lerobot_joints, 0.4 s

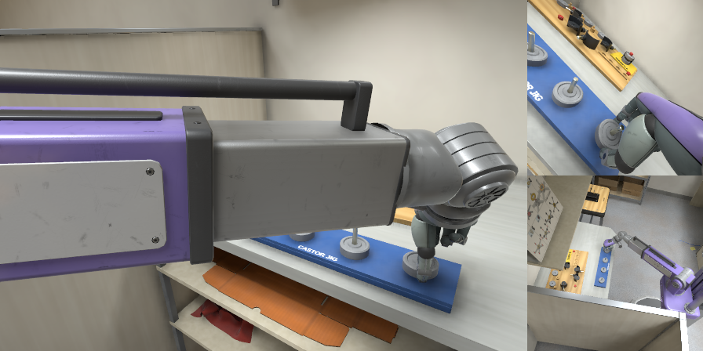R joints 40 83 131 32 -60 -59, 621 -360 42, 0 0 -100, 99 14 0, 22, tips 14 16 122, 15 74 123, 7 33 70, -8 29 64, -17 31 56. Torso joints 598. Base. Camera 167 -401 365, 74 55 -39, 57 -82 -7
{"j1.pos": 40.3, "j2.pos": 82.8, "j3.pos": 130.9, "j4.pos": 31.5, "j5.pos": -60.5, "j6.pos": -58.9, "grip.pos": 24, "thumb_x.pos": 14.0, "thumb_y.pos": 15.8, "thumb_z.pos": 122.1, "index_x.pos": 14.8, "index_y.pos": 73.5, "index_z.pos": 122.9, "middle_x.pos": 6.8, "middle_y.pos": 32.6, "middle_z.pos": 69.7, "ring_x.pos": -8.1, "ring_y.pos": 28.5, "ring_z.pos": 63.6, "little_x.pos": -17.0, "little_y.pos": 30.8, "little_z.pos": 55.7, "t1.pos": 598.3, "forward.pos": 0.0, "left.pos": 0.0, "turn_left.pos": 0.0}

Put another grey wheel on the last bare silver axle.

{"j1.pos": 40.3, "j2.pos": 82.2, "j3.pos": 131.9, "j4.pos": 31.7, "j5.pos": -60.0, "j6.pos": -59.3, "grip.pos": 26, "thumb_x.pos": 14.0, "thumb_y.pos": 14.8, "thumb_z.pos": 122.1, "index_x.pos": 14.8, "index_y.pos": 75.0, "index_z.pos": 123.1, "middle_x.pos": 6.8, "middle_y.pos": 32.7, "middle_z.pos": 69.7, "ring_x.pos": -8.0, "ring_y.pos": 28.4, "ring_z.pos": 62.7, "little_x.pos": -16.4, "little_y.pos": 30.7, "little_z.pos": 56.4, "t1.pos": 598.3, "forward.pos": 0.0, "left.pos": 0.0, "turn_left.pos": 0.0}
